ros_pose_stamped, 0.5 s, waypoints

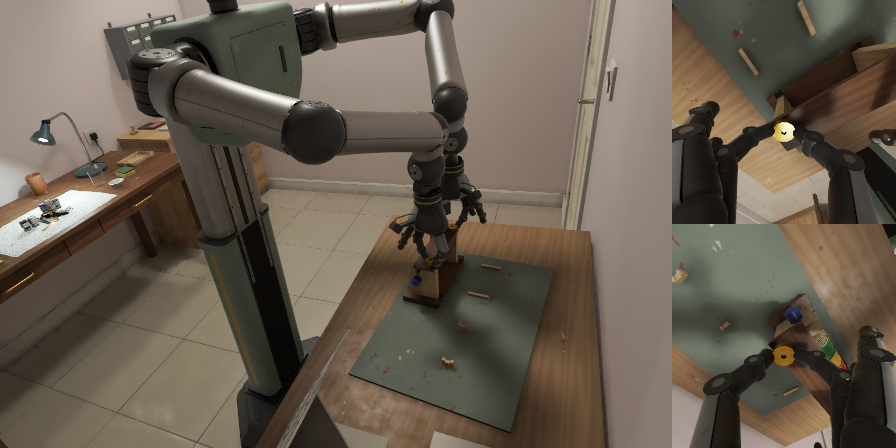R 504 -4 134, 0 0 -100, -85 53 -1, 20, tips 0 -20 144, 23 87 141, 0 18 146, -23 86 142. L 507 150 135, 0 0 -100, -60 -80 0, 20, tips 0 20 144, 23 -79 144, 0 -18 146, -23 -81 144. Base. Camera 814 -811 762, -49 71 -51, 86 49 -15
right_pose: {position: {x: 0.5041, y: -0.0036, z: 0.1338}, orientation: {x: -0.486, y: 0.874, z: -0.003, w: 0.001}}
right_gripper: {position: 0.0199}
right_thumb: {thumb_x: 0.0000, thumb_y: -0.0199, thumb_z: 0.1444}
right_index: {index_x: 0.0230, index_y: 0.0872, index_z: 0.1411}
right_middle: {middle_x: 0.0000, middle_y: 0.0177, middle_z: 0.1456}
right_ring: {ring_x: -0.0230, ring_y: 0.0862, ring_z: 0.1418}
left_pose: {position: {x: 0.5071, y: 0.1496, z: 0.1349}, orientation: {x: 0.948, y: -0.319, z: 0.000, w: 0.000}}
left_gripper: {position: 0.0197}
left_thumb: {thumb_x: 0.0000, thumb_y: 0.0196, thumb_z: 0.1441}
left_index: {index_x: 0.0230, index_y: -0.0786, index_z: 0.1445}
left_middle: {middle_x: 0.0000, middle_y: -0.0178, middle_z: 0.1458}
left_ring: {ring_x: -0.0230, ring_y: -0.0813, ring_z: 0.1439}
base: {forward: 0.0000, left: 0.0000, turn_left: 0.000}

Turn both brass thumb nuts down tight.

right_pose: {position: {x: 0.5041, y: -0.0032, z: 0.1341}, orientation: {x: -0.357, y: 0.934, z: -0.003, w: -0.001}}
right_gripper: {position: 0.0049}
right_thumb: {thumb_x: 0.0000, thumb_y: -0.0078, thumb_z: 0.1401}
right_index: {index_x: 0.0230, index_y: 0.0871, index_z: 0.1412}
right_middle: {middle_x: 0.0000, middle_y: 0.0015, middle_z: 0.1395}
right_ring: {ring_x: -0.0230, ring_y: 0.0891, ring_z: 0.1398}
left_pose: {position: {x: 0.5067, y: 0.1488, z: 0.1341}, orientation: {x: 0.894, y: -0.448, z: 0.002, w: 0.002}}
left_gripper: {position: 0.0048}
left_thumb: {thumb_x: 0.0000, thumb_y: 0.0082, thumb_z: 0.1401}
left_index: {index_x: 0.0230, index_y: -0.0776, index_z: 0.1450}
left_middle: {middle_x: 0.0000, middle_y: 0.0000, middle_z: 0.1388}
left_ring: {ring_x: -0.0230, ring_y: -0.0775, ring_z: 0.1450}
base: {forward: -0.0001, left: 0.0000, turn_left: 0.000}
